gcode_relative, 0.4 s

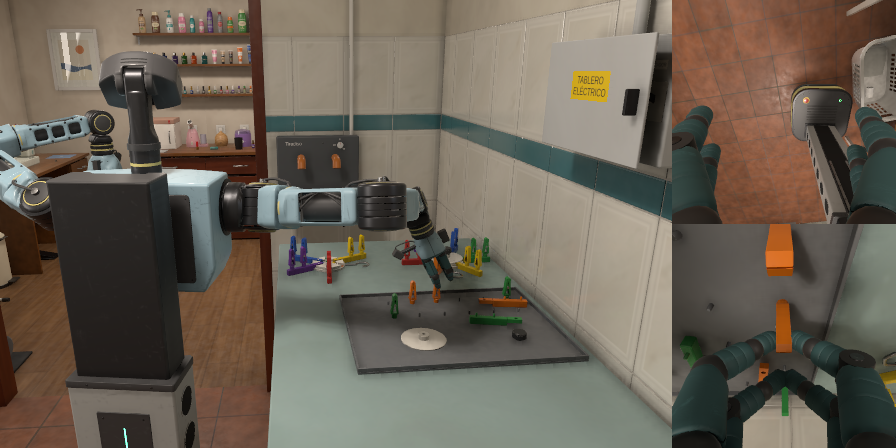R 270 -647 68, 7 -40 -92, 99 17 0, 5, tips 19 -11 130, 19 10 131, -19 6 128, -19 -4 128. L 407 283 225, 0 0 -100, 0 -100 0, 112, tips 19 66 131, 19 -66 131, -19 -66 131, -19 66 131. Base. Camera -996 -483 582, 96 8 -28, 8 -100 -1

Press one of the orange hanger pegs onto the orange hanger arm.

T1 G91 G1 X-2.1 Y-8.0 Z21.5 A0.0 B0.0 C-0.5 S0.0
